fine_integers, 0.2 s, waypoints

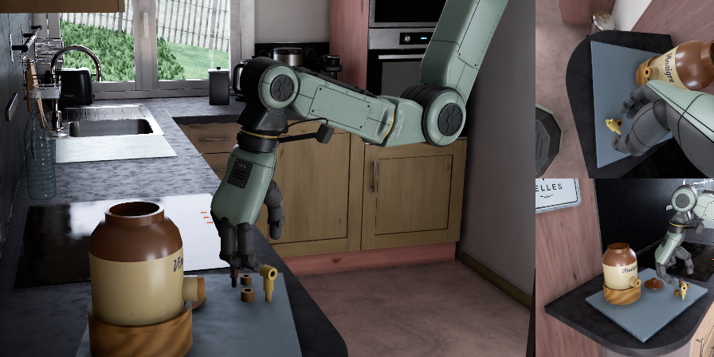R 501 275 116, -17 -48 -86, 53 69 -49, 49, tips 20 22 149, 30 90 150, 8 90 150, -13 49 80. Camera 440 1354 514, 5 -97 -26, -100 -5 0
50052,27514,11643,-9173,-28690,8175,4866,1952,2233,14852,3041,9017,14975,836,9000,14951,-1307,4862,7983

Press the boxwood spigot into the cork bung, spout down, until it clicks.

49904,26750,11618,-10183,-27411,7484,4867,1906,2230,14834,3038,9029,14974,833,9008,14947,-1307,4859,7920
